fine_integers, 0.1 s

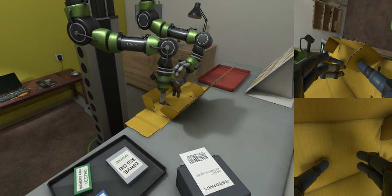R 429 -9 32, 5 40 -92, -3 92 39, 49, tips 0 -34 145, 12 32 146, -12 32 146. L 377 98 81, -14 -90 -41, -7 43 -90, 50, tips 0 34 145, 12 -33 147, -12 -33 147. Base. Camera 794 -556 435, -59 62 -52, 74 68 -3
42878,-941,3220,-381,30252,6228,4942,0,-3405,14481,1151,3248,14633,-1152,3248,14633,37738,9789,8122,-191,-25198,16061,5020,0,3416,14503,1151,-3313,14651,-1152,-3314,14651,0,0,0

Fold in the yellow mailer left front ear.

42796,-1086,2563,-422,30228,6423,6531,0,-4967,14585,1152,3253,14629,-1151,3253,14629,35836,7149,6604,-743,-25212,15931,5023,0,3369,14567,1152,-3257,14648,-1151,-3257,14648,2,-9,1
